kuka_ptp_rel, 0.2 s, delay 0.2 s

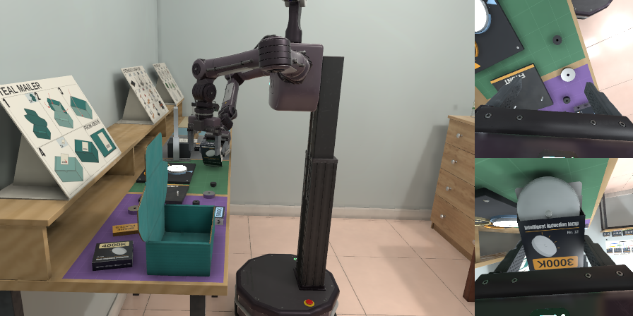R joints 73 44 -125 114 12 -4 -121, 386 53 87, 24 86 -44, -96 27 0, 88. L joints 117 70 -124 118 -78 4 -164, 402 322 162, 0 -1 -100, -87 50 0, 102. Torso joints 810. Base. Camera 311 1614 504, -2 -96 -28, -100 1 3

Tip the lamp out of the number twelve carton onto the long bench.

R: PTP_REL {A1 0.15, A2 0.04, A3 -0.05, A4 -0.01, A5 -0.15, A6 0.28, A7 0.02}
R: GRIP(83.9)
